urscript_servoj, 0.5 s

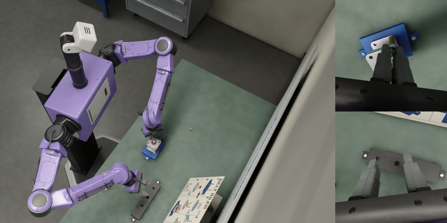R joints 104 79 64 134 41 66 32, 474 -245 136, 51 14 -85, 26 -97 0, 41. L joints 116 20 56 116 85 69 -153, 383 35 100, 0 0 -100, 63 77 0, 9. Torso joints 815. Base. Camera 706 -690 1775, -16 47 -87, 92 38 4
servoj([1.8136, 1.3712, 1.1201, 2.3313, 0.7196, 1.1504, 0.5533]) # right
rq_move(145) # right
servoj([2.0192, 0.3427, 0.9802, 2.0225, 1.4815, 1.2037, -2.6748]) # left
rq_move(230) # left
set_torso([0.815])
set_base([0.000, 0.000, 0.0000])

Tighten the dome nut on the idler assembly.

servoj([2.0181, 0.3463, 0.9841, 2.0249, 1.4784, 1.2081, -2.5817]) # left
rq_move(190) # left
set_base([0.000, 0.000, 0.0001])
